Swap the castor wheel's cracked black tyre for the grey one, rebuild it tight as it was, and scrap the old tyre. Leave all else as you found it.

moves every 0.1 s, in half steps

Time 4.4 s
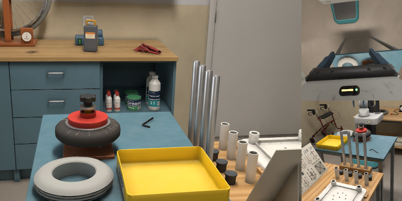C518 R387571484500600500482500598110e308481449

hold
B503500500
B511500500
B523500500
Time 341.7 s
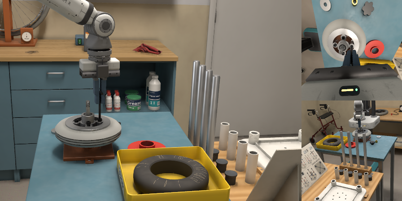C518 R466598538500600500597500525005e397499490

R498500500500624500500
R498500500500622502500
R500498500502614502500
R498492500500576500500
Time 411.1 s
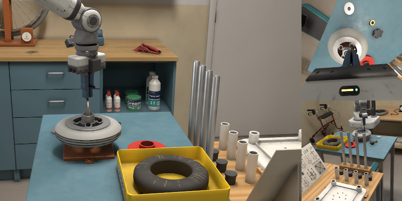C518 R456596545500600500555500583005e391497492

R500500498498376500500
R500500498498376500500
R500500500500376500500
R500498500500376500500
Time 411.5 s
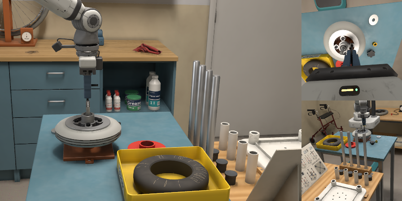C518 R456596545500600500471500596005e391497492

R500498500500376500500
R500498500500376498500
R500500500500376498500
R498500500500376500500
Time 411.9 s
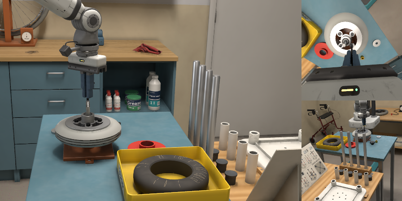C518 R456596545500600500408500539005e391497492

R500500500498378500500
R500500500500378500500
R500500500500376500500
R500500500500376500500
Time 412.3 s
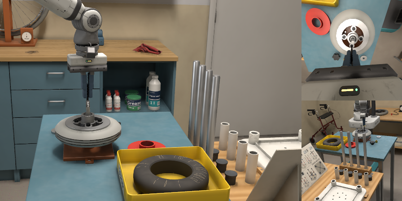C518 R456596545500600500407500464005e391497492

R500500500500376498500
R500498500500376498500
R500498500500384500500
R500502500500426500500
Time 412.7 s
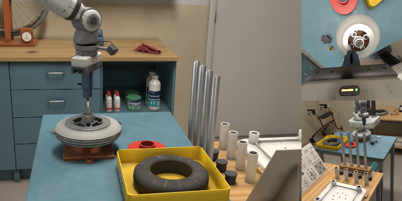C518 R456596545500600500477500403005e391497492

R500506500500470500500
R500508500
R500508500
R500506500
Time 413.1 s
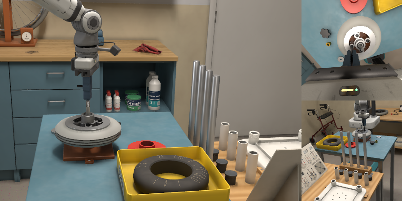C518 R456598545500600500491500400005e392497492

hold
hold
R500500498500548500500
R500500498500598500500
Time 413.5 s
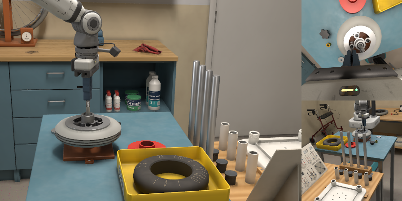C518 R456598545500600500479500402005e392497492

R500500498500622500500
R500500500500622500500
R500500500500624500500
R500500500500624500500
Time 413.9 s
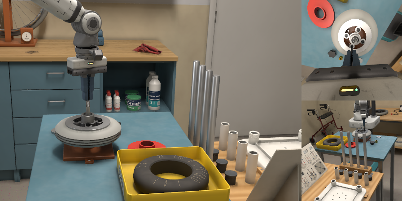C518 R456598545500600500412500453005e392497492

R500500498500624500500
R500500498500624502500
R500500498500624502500
R500500498500624500500
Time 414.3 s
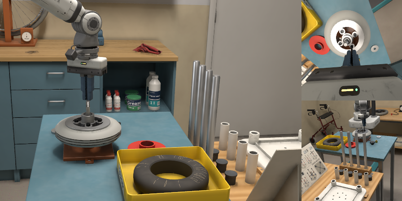C518 R456598545500600500408500538005e392497492

R500500500500622500500
R500500500500622500500
R500500500500624502500
R500500500500624500500
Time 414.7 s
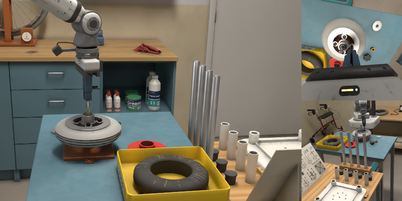C518 R456598545500600500470500595005e392497492

R500500500500624500500
R500500500500624500500
R500500500500624500500
R500500498500624500500
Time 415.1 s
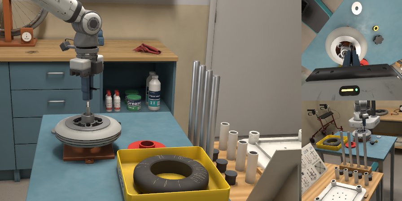C518 R456598545500600500555500584005e392498492

R500500498500624500500
R500500498500624500500
R500500500500624500500
R500500500500622500500
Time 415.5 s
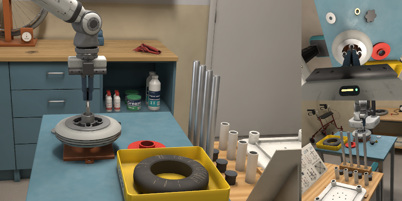C518 R456598545500600500599500511005e392497492

R500500500500622500500
R500498500500616500500
R500492500500576500500
R500486498500522500500
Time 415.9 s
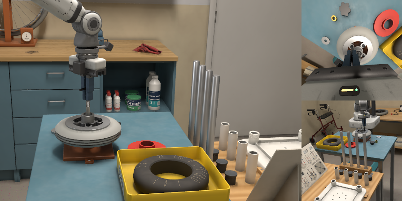C518 R456598545500600500580500441005e392497492

R500486498500456498500
R500494500500406498500
R498500502500382500500
R500500500498378500500
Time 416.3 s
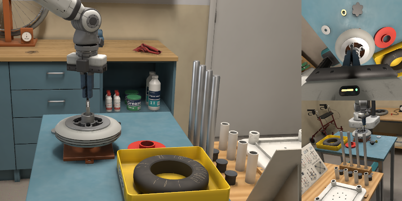C518 R456596545500600500599500489005e391497492

R500500498500378500500
R500500500500376500500
R500500500500376500500
R500498500498376500500
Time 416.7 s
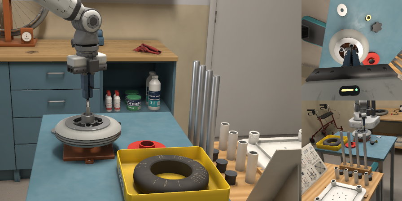C518 R456597545500600500572500569005e391497492

R498500500498378500500
R498500500500376500500
R500500500500376500500
R502498498500376500500
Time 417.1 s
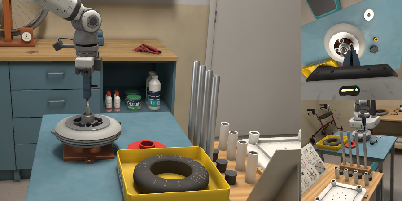C518 R456597545500600500493500600005e391497492

R500500500500378500500
R500500500500378500500
R500500500500376498500
R500498500500376498500
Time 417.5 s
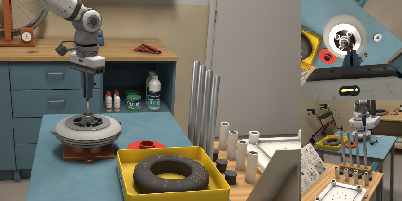C518 R456597545500600500419500558005e391497492

R500498500498376500500
R500500500498376500500
R500500500500376500500
R500500500500376500500
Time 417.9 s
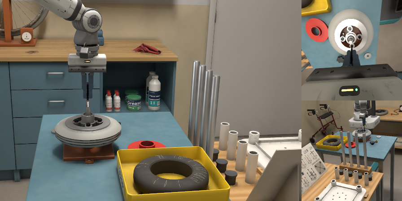C518 R456597545500600500403500474005e392497492

R500498500500376498500
R500500500500376498500
R498500500500378500500
R500500500500386500500
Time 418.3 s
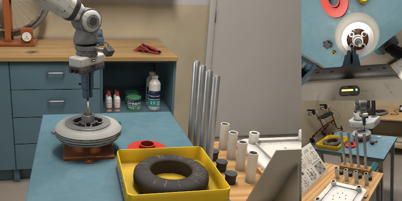C518 R456597545500600500458500409005e391497492

R500502500500424500500
R500504500
R500508498
R500508500500500500500
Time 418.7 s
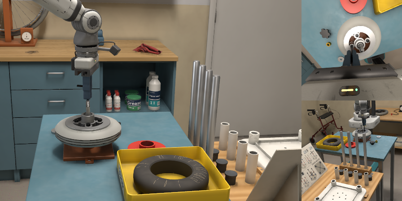C518 R456598545500600500490500400006e392497492

R500506500
hold
hold
hold
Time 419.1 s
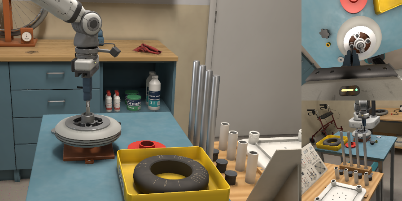C518 R456598545500600500490500400005e392498492

R500500500500542500500
R500500500500584500500
R500500498500604500500
R500500498500604500500
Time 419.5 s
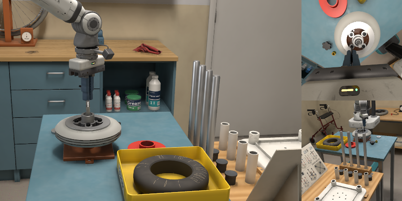C518 R456598545500600500439500421005e392498492

R500500498500606500500
R500500498500602500500
R500500500500576500500
R500500500500548500500
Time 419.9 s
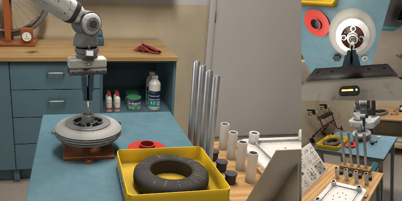C518 R456598545500600500404500471005e392497492

R500500500498534500500
R500500500500530500500
R500500498500530500500
R500500498500530500500
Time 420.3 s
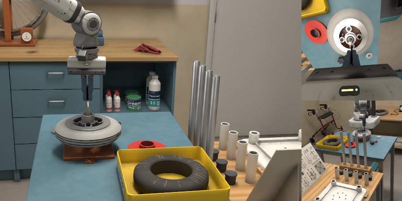C518 R456598545500600500400500490005e392497492

R500500498500530500500
R500500498500528500500
R500500500500530500500
R500500500498530500500
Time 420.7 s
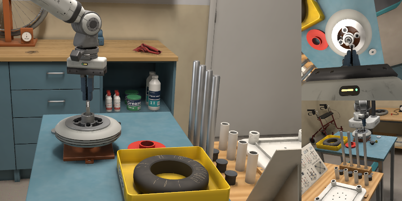C518 R456599545500600500401500515005e392497492

R500500500498530500500
R500500498500530500500
R500500498500530500500
R500498498500530500500
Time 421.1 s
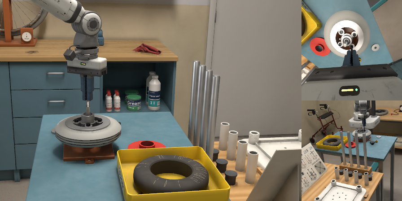C518 R456599545500600500406500535005e392497492

R500498500498528500500
R500498500500528500500
R500498498500530500500
R500498498500530500500
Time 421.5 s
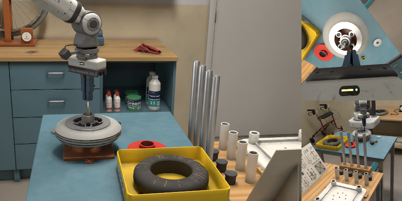C518 R456599545500600500416500554005e392497492

R500498500500530500500
R500498500500530500500
R500498500500530500500
R500498500500530500500
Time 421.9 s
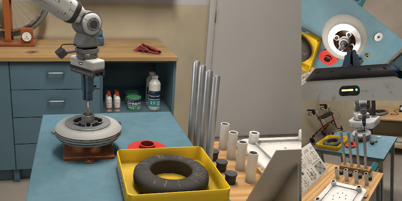C518 R456599545500600500430500571005e392497492

R500498500500530500500
R500498498500530500500
R498498498500528500500
R498498500500528500500
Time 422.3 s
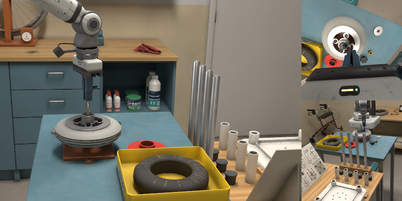C518 R456599545500600500446500584005e392497492

R500498500498530500500
R500498500498530500500
R500498498500530500500
R500498498502530500500
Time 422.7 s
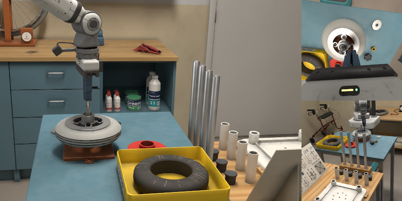C518 R456599545500600500465500594005e392498492

R500498498500530500500
R500498500498530500500
R498500500498530500500
R498498498500530500500
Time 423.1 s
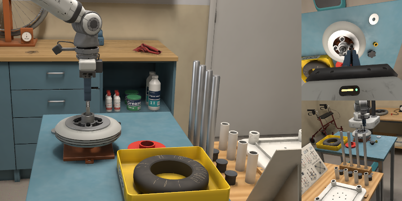C518 R456599545500600500486500599006e392498492

R500498498500530500500
R500498498500528500500
R500498500500522500500
R500500500500516500500
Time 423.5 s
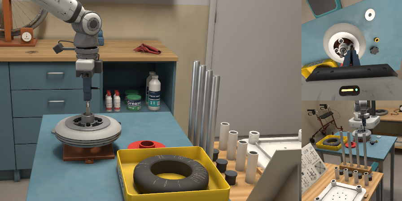C518 R456599545500600500503500600006e392497492

R500500500500500500500
hold
hold
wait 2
R500498500500498500500
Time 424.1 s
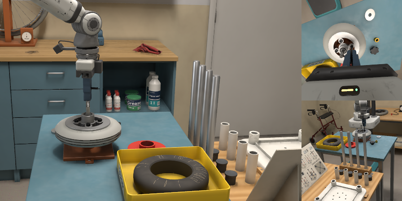C518 R456599545500600500502500600006e392498492

R500498500500496500500
hold
R500500500500498500517
hold
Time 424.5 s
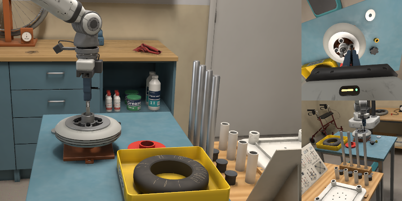C518 R456598545500600500500500600008e392498492

hold
hold
hold
hold
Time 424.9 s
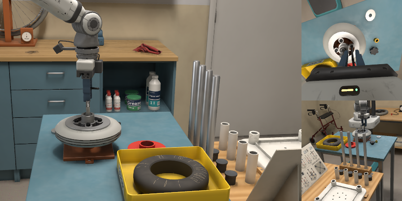C518 R456598545500600500500500600023e392498492

hold
hold
hold
hold
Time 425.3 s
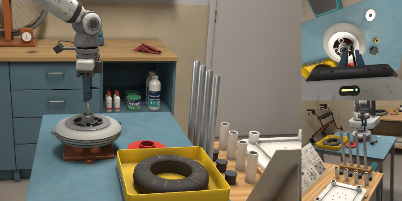C518 R456598545500600500500500600023e392498492

hold
hold
R498474498
R498448498
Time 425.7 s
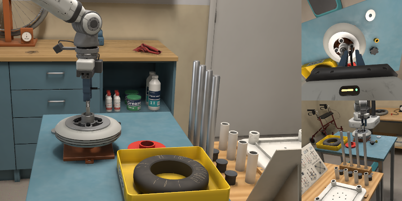C518 R456597545500600500500500600023e392497492

R500434500502504498500
R500442504500512498500
R501462510500540498500
R499482518500570494500
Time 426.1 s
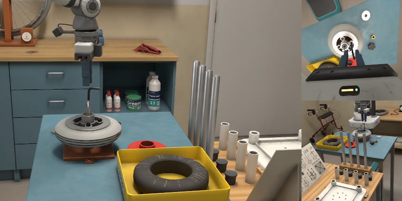C518 R456586546501600500512500599023e388495490

R500496522497592492500
R500500526495604492500
R500500528493610492500
R500500528491612493500
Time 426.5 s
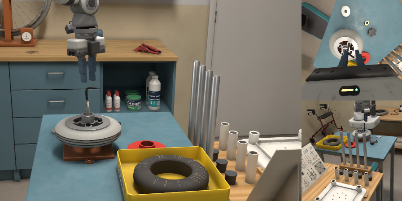C518 R456585551505600494574500568023e389497494

R498502526487608493500
R500508522484598495500
R499518512467568494500
R500530502451540494500
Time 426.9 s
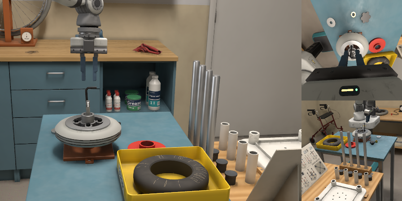C518 R456586555502598482599501512023e393504504

R500540494440518496500
R499542490436506499500
R499542482442500500500
R499542480454500499500
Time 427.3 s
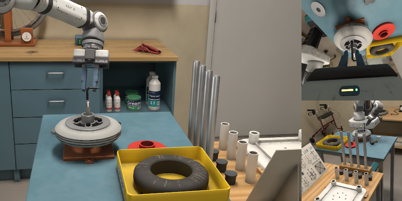C518 R456595553500579439600500500023e400521520

R500538472472500500500
R500534470
R500528470496498500500
R500524474
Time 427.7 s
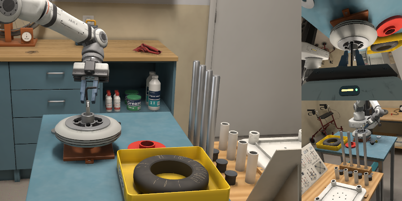C518 R456602547500571429600500500023e402526522

R501516486500500500500
R500506494502500500478
hold
R500500500500500500500
